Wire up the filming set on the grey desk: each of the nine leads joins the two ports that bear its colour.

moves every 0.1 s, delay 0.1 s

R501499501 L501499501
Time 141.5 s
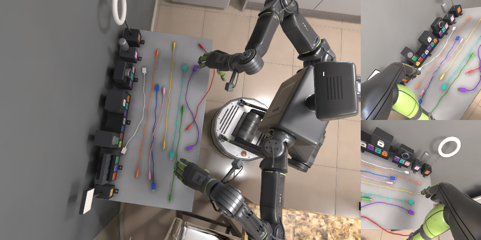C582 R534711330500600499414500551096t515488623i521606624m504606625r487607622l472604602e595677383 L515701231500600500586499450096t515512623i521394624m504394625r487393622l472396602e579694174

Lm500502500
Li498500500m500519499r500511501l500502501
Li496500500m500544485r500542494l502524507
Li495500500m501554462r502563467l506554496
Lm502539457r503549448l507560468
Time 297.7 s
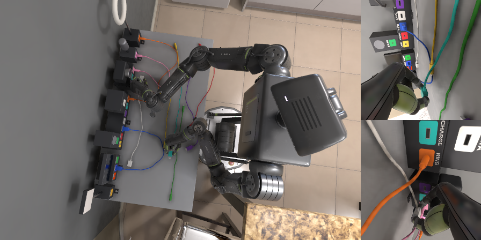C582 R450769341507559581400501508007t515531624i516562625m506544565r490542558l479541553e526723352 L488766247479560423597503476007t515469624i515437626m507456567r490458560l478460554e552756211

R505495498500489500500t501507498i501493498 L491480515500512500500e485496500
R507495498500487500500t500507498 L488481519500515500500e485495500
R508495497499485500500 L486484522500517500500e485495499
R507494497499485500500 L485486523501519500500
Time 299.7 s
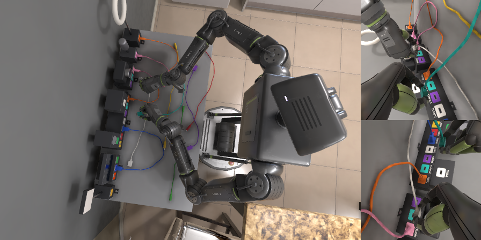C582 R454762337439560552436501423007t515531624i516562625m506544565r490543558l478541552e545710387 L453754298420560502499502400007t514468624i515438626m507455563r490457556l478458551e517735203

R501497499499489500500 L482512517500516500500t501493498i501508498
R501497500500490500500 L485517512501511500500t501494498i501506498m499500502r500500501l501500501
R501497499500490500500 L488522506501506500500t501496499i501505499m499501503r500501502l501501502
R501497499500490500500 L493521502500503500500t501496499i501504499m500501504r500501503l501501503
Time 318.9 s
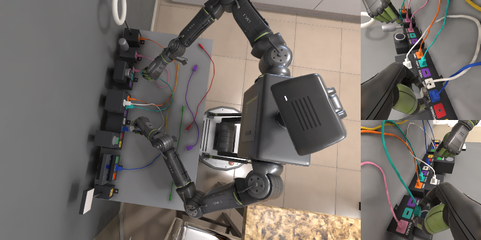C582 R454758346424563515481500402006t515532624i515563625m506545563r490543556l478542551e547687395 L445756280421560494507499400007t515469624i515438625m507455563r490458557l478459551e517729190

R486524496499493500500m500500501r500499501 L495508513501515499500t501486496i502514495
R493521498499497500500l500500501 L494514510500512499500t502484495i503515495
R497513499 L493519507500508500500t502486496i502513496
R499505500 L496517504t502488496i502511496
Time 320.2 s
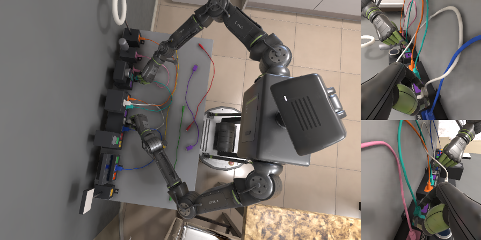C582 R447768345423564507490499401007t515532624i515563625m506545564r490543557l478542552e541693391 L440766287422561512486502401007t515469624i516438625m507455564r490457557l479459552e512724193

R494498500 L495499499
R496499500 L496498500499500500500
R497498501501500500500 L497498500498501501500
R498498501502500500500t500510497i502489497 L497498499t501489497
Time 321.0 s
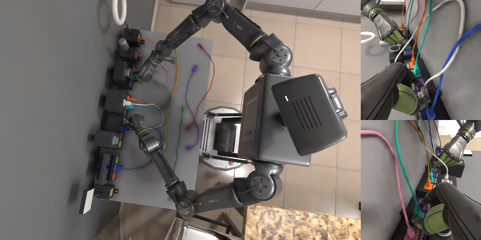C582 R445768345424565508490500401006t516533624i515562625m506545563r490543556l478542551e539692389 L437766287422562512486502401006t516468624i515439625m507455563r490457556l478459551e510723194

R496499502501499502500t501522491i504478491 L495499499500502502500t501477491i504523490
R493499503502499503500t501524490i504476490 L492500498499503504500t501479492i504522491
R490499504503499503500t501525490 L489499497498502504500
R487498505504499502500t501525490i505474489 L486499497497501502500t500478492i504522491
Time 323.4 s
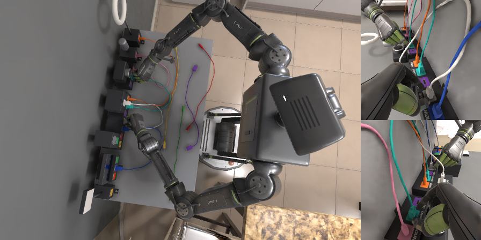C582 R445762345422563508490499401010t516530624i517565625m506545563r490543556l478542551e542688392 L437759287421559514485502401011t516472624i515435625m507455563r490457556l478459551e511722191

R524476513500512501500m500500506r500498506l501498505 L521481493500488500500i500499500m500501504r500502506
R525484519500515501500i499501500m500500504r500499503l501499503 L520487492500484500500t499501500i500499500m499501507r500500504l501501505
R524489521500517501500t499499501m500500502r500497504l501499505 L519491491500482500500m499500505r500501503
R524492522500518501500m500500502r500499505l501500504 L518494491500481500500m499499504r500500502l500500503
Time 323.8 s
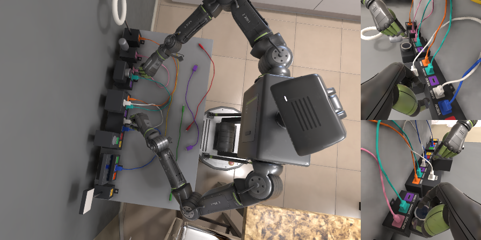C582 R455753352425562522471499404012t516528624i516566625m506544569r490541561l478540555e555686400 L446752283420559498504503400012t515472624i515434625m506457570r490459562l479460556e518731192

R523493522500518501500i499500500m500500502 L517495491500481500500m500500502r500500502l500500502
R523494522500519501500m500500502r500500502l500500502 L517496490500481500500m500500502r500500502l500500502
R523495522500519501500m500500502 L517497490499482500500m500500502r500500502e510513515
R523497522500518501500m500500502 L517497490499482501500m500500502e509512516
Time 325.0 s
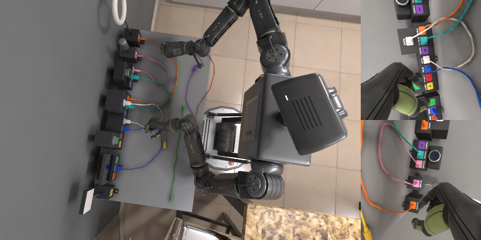C582 R486755384463559572410497456013t515527625i515566625m506544574r490540566l478539559e577692405 L467751268447560440578506437013t515473624i515433625m506457574r490460566l478460559e533748213

R521515521501518501500 L516506488499481501500
R516520516501514500500 L516507489500481501500
R510524510501509500500 L515508489500482500500e505503514
R505521504 L515510488500482500500
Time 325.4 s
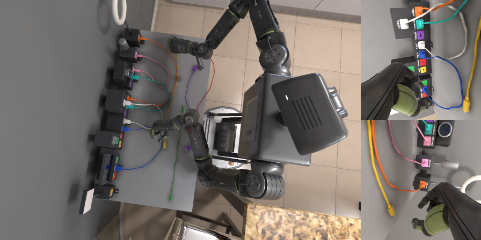C582 R495764393480559578403496478013t515527625i515566625m506544574r490540566l478539559e576696404 L474755263465560428592507461013t515473624i515433625m506457574r490460566l478460559e536750220

R502513500500501500500 L515512488500482501500
R501506499 L513518491500486501500
L509521493500490500500
L505519495
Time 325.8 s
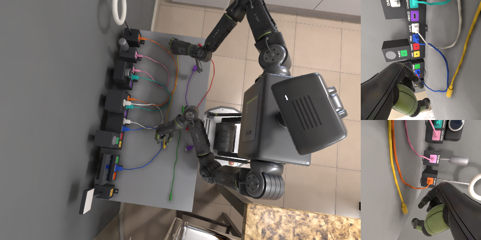C582 R496769394481558579402495480013t515527625i515566625m506544574r490540566l478539559e575698404 L480762259482560422598507483013t515473624i515433625m506457574r490460566l478460559e541752223

L502513498
L500507499500500500500
hold
R501498499
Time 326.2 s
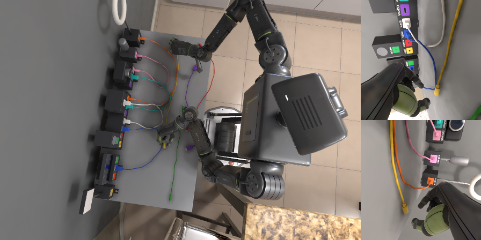C582 R496769394481558579402496480013t515527625i515566625m506544574r490540566l478539559e575698404 L480767258485560422599507486013t515473624i515433625m506457574r490460566l478460559e542753223

L501499499
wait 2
R500503498500501500500t500504499i500497499 L502504499
R499508497t501508498i501493498m500500499r500501499l501500499e491504497 L504509499
R499514496501502500500t500503500i500499500m499500500r500501500l501500500 L504514499500499500500
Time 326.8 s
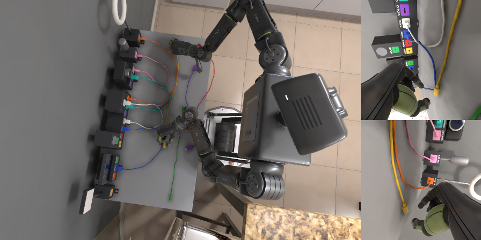C582 R496770394482559579402496481010t515529624i515565625m506544574r490540566l478539559e573698403 L481768258485560422599507486013t515473624i515433625m506457574r490460566l478460559e543753223

R499516496t500504499i500497500m500500499r500500499l500500499 L503517499
R500514498500501500500t501507498i501494498m500500497r500500497l500500497 L502515499
R501510499t500499500i500501500m500500501r500500501l500500501 L502511498
Rt500502500i500499500m500500501r500500501l500500501
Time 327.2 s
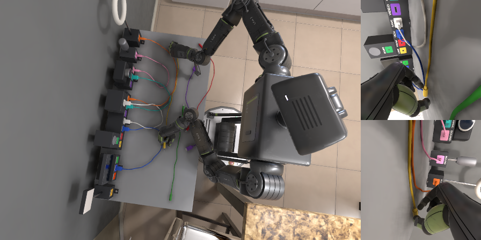C582 R495777393483558580402496483001t515536623i516559623m506544572r490540564l479539557e570702402 L482774258486560421599507487013t515473624i515433625m506457574r490460566l478460559e545754223

Rt502505499i501495499m500500497r500501498l500501498
R501501499t502507498i501493498m500500497r500500497l501500497
Rm500500497r500500497l501501498
R501501499t502504499i501496499m500500497r500500497l501501498 Lt502501501
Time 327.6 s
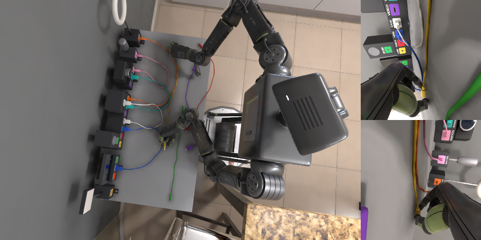C582 R495777393483558580402495482000t514537623i516560624m506544570r490541562l479540556e570702401 L482775258485560422599508487012t514472624i515433625m506457574r490460566l478460559e545754223

Rt502502500i501497500l500500498 Lt503501501
Rt501501500i500498500m500500497r500500497l500500498
Ri500499500m500500497r499501498l500500498
Rt502504499i501496499m500501498 L501503498t502495500i501506500
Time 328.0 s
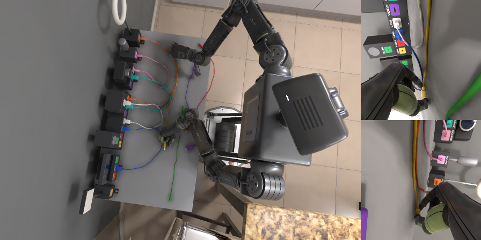C582 R495777393483558580402495482000t514536623i516559624m507544567r490541559l479540554e570702401 L482775258485560422599508487012t513472625i515433625m506457574r490460566l478460559e545754223

Rt502507498i501494498m500501498r500501499l500501499 L503503498
R501502499i501493498r500501498l500501499 L504503498t502494500i501506500
Rt502508498m500500498l500501499 L504503498t502494500i501504499
Ri501493498r500501498 L504503498t502495500
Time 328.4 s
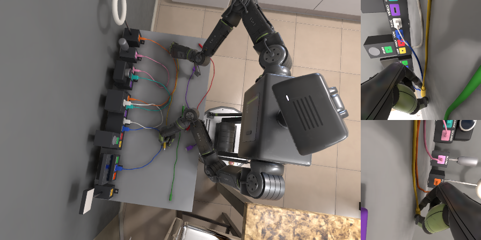C582 R495777393483558580402495483000t514537623i516559624m507545564r490542557l478541552e570702401 L482775258485560422599508487008t514467625i514432627m506457574r490460566l478460559e545754223

Rl500500499 Lt501494500
Ri501492498 Lt501494500i501505499
Lt501494499
R501500500 Lt501493500
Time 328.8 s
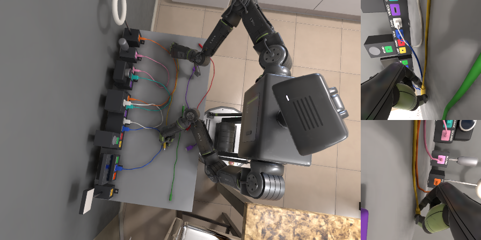C582 R495777393483558580402495483000t514537623i516559625m507545563r490543556l478542551e570702401 L483775258485560422599508487002t514461625i514431626m506457574r490460566l478460559e546754223

R501497500 Lt501494500
R501490499 L502501498t501495500i501504499
R501481497 L502497498i501505499
R501479496t501505499i501495498m500501500 L501491499t502493498i502512498m500500499
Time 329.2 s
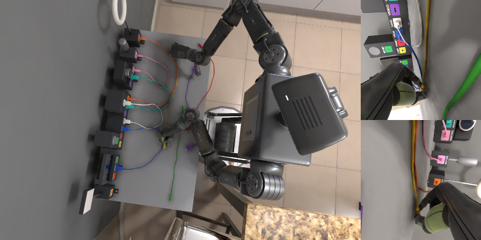C582 R495775393483558580402496482000t514537623i516559625m507544563r490543556l478542551e571701402 L483775258485560422599508487000t514456625i514431626m506457574r490460566l478460559e546754223

R501483496t501502500i501498499m500500501r500500501l501500501 L501483501t501489496i502516497m500500497r500500497l500500498
R502490497m500500502r500500502 L501480502m500500497l501500497
R501494498m500499503l501499502 L500484502i502513496m500500497r500500497
Rt500503499r500499502 L500490501t501488496i502513496m500500497r500500497l501499498
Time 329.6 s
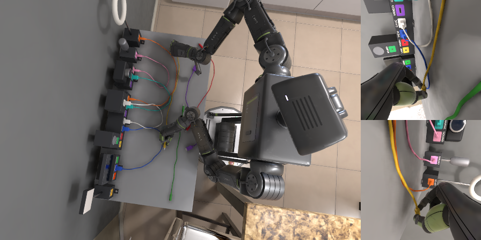C582 R496769391483558579402496482001t515536624i516560625m507545564r490542557l479541552e572699403 L483768259485560422599507487000t515456625i515435626m506456571r490460563l479460557e544754224

L501495500m500500497r500500497l500500498
R501499499 Lt502486495m500500497r500500497l500500498
Lm500500497r500500497l500500498
Lm500500497l500499498
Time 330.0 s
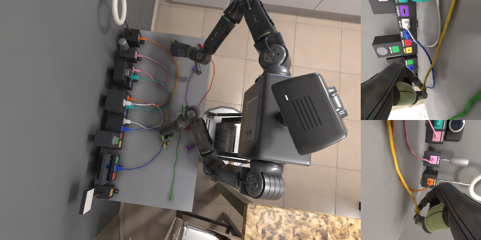C582 R495769392483558580402496482000t514536624i516560625m507544566r490541559l479541553e572699403 L483767259486560422599507487000t515457625i515436626m506456568r491460560l479460554e544753224

Li502513496m500500497r499499498l500499498
hold
L502500499500501500500i502514496m500499498r500499499l500499498
L504502499500502499500
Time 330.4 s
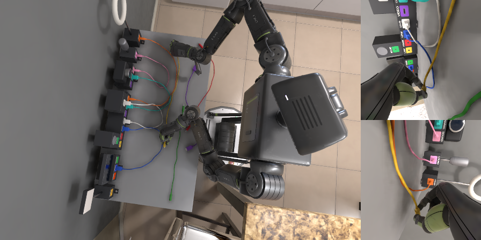C582 R495769392483558580402496482000t514536624i516560625m507544566r490541559l479541553e572699403 L483767259486560422599507487000t515456625i515436626m507456564r490460557l478459552e544753224

L508504499500504498500r500498499
L511507500500506498500
L510510499500506498500
L509512499501504498500
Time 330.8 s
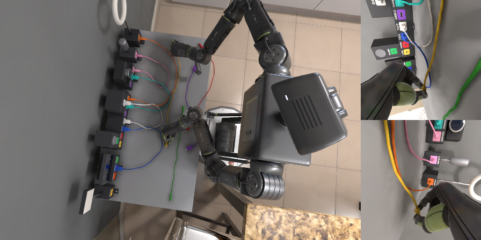C582 R495769392483558580402496482000t514536624i516560625m507544566r490541559l479541553e572699403 L486770260482560422598504480000t515456625i515436626m507455563r490458556l478458551e547755221

L506511499501502499500
L502508499500501500500
L500505499
hold
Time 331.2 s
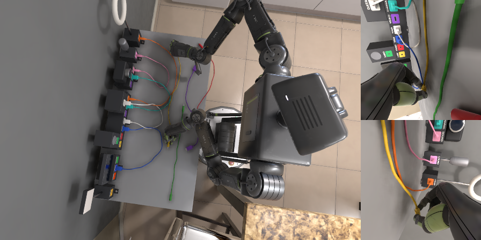C582 R495769392483558580402496482001t514536624i516560625m507544566r490541559l479541553e572699403 L488774259480561423597503477000t515456625i515436626m507455563r490458556l478458551e549755220

hold
hold
Lt500492497i501508498
Lt500499500i500501500
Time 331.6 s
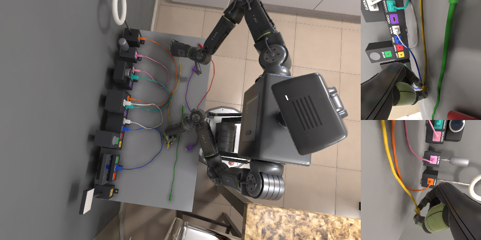C582 R495769392483558580402496482001t514536624i516560625m507544566r490541559l479541553e572699403 L488774259480561423597503477000t515457625i515436626m507455563r490458556l478458551e549755220

Lt500502500i500498500
Lt500504500i500496500
Lt500511499i500494499m500500502r500501502l500501501
L501499499t500512499i500496499r500501504l500502504
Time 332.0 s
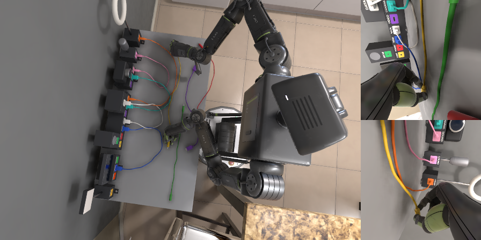C582 R495769392483558580402496482001t514536624i516560625m507544566r490541559l479541553e572699403 L488774260480561423597503477003t515462625i515431626m507455564r490458557l478458551e549755220

Lt500509499i500501500m500502507r500501503l500501503
Lt500504500i500506500m500502508r500501506l501501505
Li500506500m500500507
Lm500500502r500500504l500500503
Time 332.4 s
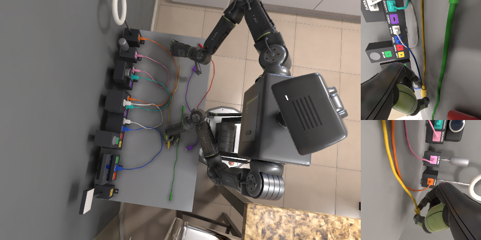C582 R495769392483558580402496482001t514536624i516560625m507544566r490541559l479541553e572699403 L488774260480561423597503477010t515471625i515434625m507457572r490460563l479460557e549755220

Li500502500m500499502r500500502l500500502
L499500499500499501500r500500502l500500502
L498500499500499502500i500501500
L497500500500499502500
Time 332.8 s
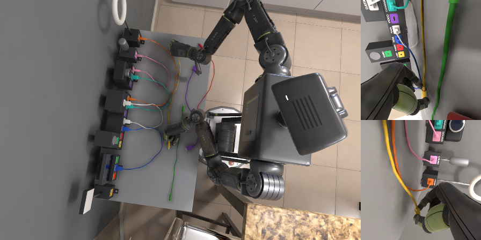C582 R495769392483558580402496482001t514536624i516560625m507544566r490541559l479541553e572699403 L487774260480561423597504478010t515471625i515436625m507456574r490460566l478460559e549755220

L497501499500498502500
L498502499501498502500
L499502499501499502500t501499500
Lt503499500
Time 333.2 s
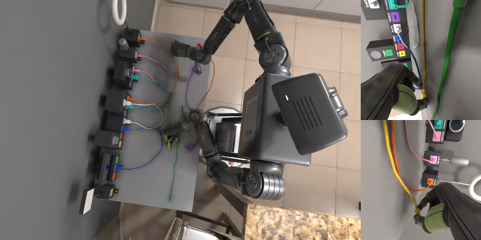C582 R496769392483558580402496482000t514536624i516560625m507544566r490541559l479541553e572699403 L486775260480561423598507481010t512471625i515436625m507456574r490460566l478460559e548755221

hold
Lt504498499
hold
L500500498500499500500t505498499
L499499496500496500500t505498500
L499499495500495499500t505498500
L500501495500496499500t505498500
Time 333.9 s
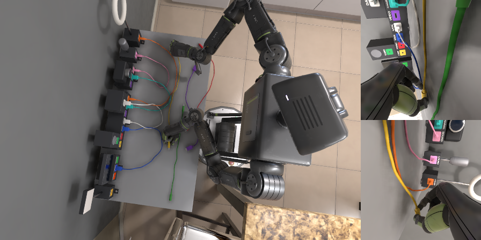C582 R496769392483558580402496482001t514536624i516560625m507544566r490541559l479541553e572699403 L486775259483560422598507484008t514470624i515436625m507456574r490460566l478460559e548755222

L500502496500497500500
hold
Lt505500501
hold
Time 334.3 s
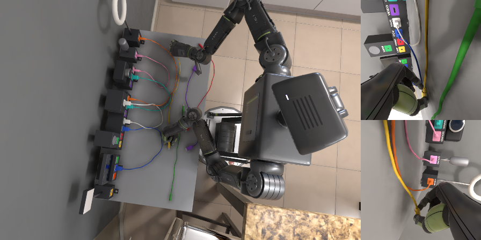C582 R496769392483558580402496482001t514536624i516560625m507544566r490541559l479541553e572699403 L486775259486560421599507488007t514469624i515436625m507456574r490460566l478460559e548755223

Lt505501501
Lt502496500i501505500
L501503498t501496500
Lt501495500i500505500
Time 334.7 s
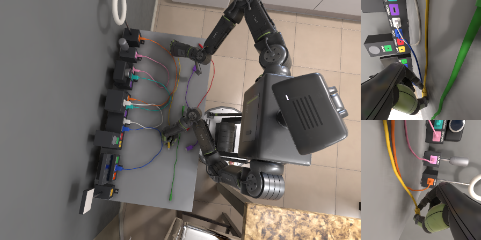C582 R496769392483558580402496482001t514536624i516560625m507544566r490541559l479541553e572699403 L486775258486560421599507488005t514468624i516438626m507456574r490460566l478460559e548755223

Lt502495500i501506500
Lt502495500i501506500
Lt502498500i501504499
Lt502494498i501507497m500500499r500500499
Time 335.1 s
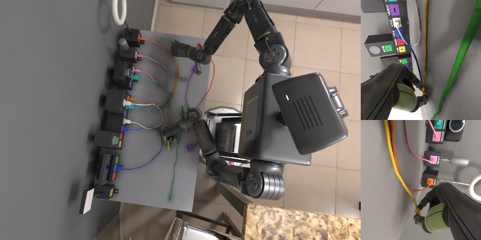C582 R496769392483558580402496482001t514536624i516560625m507544566r490541559l479541553e572699403 L486775259486560421599508488001t514465625i515441627m507456574r490460566l478460559e548755223

Lt502490496i502512495m500500497r500500497l500500498
Lt502488496i502514495l501500497
Lt502490497m500500497r500500497
Lm500500497r500500497l501499498
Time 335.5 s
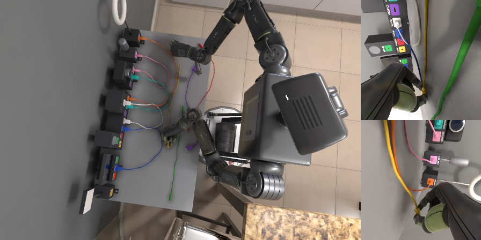C582 R495769392483558580402496482001t514536624i516560625m507544566r490541559l479541553e572699403 L486775258485560421599508488000t514463624i516441626m507456571r490460563l479460557e548755223

Lm500500497r500500497l500500498
hold
Lm500500497r500500497l500500498
L502501498
L502497498m500500497r500499497l500499498
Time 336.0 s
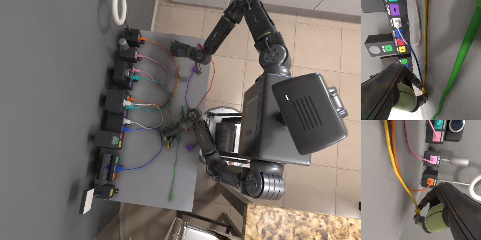C582 R495769392483558580402496482001t514536624i516560625m507544566r490541559l479541553e572699403 L486775258485560421599508488000t514463624i516441626m507456567r490460559l479460554e548755223

L501490499
L500482501t502491497i502510497m500500497l500499498
L501480503t501494498i501507498m500499498r499499499e501500508
L501484503t501495498i501505498m499500500r499499500l500499500e506501510
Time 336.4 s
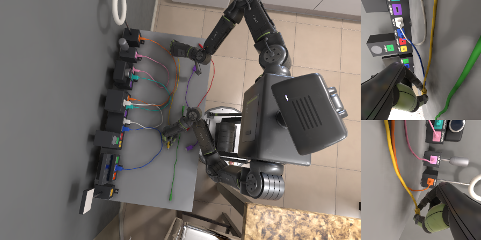C582 R495769392483558580402496482001t514536624i516560625m507544566r490541559l479541553e572699403 L486770259486560422599507488000t514464624i516442626m507456564r491459557l478459552e547755224

L501490501m499500502r499499501l500500501e505501507
Lr500500502l501501502
Li501505499m500500502r500500502
hold
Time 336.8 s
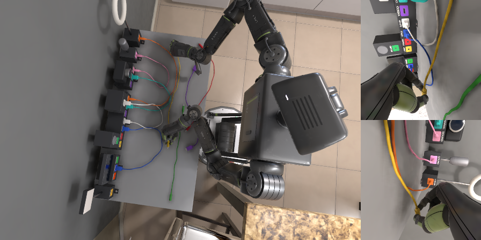C582 R496769392483558580402496482001t514536624i516560625m507544566r490541559l479541553e572699403 L486767259486560422599507488001t514464624i516442625m506455565r490458558l479459553e549755226

hold
hold
R499495496500499500500 L499495498500502500500
R498490492500498500500 L497490495500504500500
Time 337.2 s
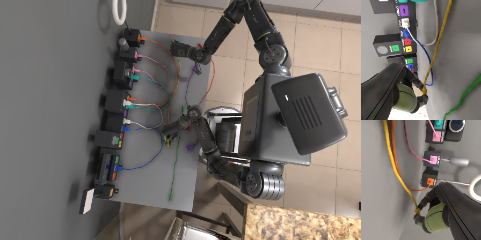C582 R495769391483558580402496482001t514536624i516560625m507544566r490541559l479541553e572699403 L486767259486560421599507487001t514464624i516442626m506456566r490458559l479459553e548755226

R495482484500496500500 L493484490501507500500
R491477475500494500500 L489481485501510499500
R487476464500491500500e485498496 L485482481502514498500
R484480456500489500500e478501493 L482486478503516497500
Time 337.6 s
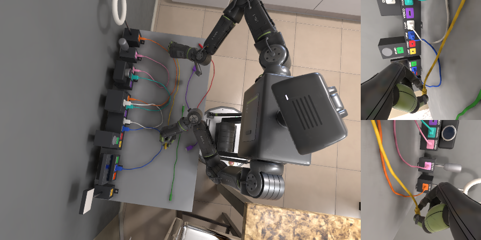C582 R492761383478559578403496475001t514536624i516560625m507544566r490541559l479541553e569697403 L482760255477561424597506475001t514464624i516442626m506456566r490458559l479459553e546754217

R483484451501488500500 L482490476504517497500i500506498
R482487450500488499500 L482491475504517497500t501493498i501508497
R482489450500487499500t501504499i499498500m500500501l500500501 L482491476504517497500t501492498i501509497m500500499r500500499l500500499
R482489450500487500500e470505485 L481491476505517497500t501490497m500500498r500499498l500499499
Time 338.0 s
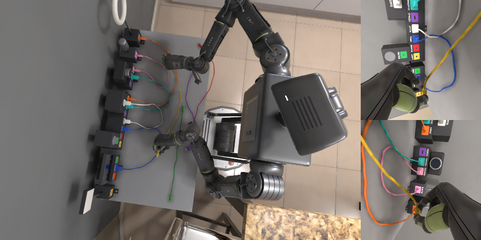C582 R483755363465559573409497459000t514536624i516560625m507544566r490541559l479541553e558701398 L473756245462566435587503451000t514464624i516442625m506456566r490458559l479459553e545751199

R482488450500487500500t501503499i500497499e469503483 L481492475505517497500t501489497i502510497l500499498
R482489450500487500500i501496499e470503482 L481493475504517497500t501488496i502511496m500500498r500499498
R482490449499487500500e471504480 L482493474504517497500
R483491451499488500500e471503478 L482493475504517498500
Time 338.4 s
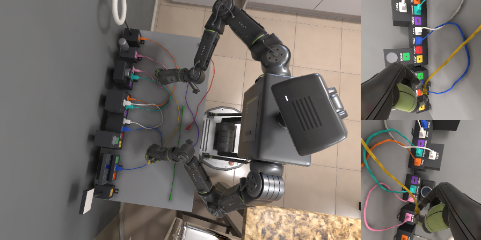C582 R474751341451559565419497442000t515537623i516560625m507544567r490541559l478541554e544702390 L463754236450571450572502431000t514464624i516443625m506455564r490457557l478458551e544742180

R482492451500487500500e472502477 L482494475503518499500
R482494450500487499500e472501475 L481496475502518500500
R482496451499487500500t500504499i500496499e474499474 L482497475502518500500
R481498451499487500500e476501472 L482497475502518501500
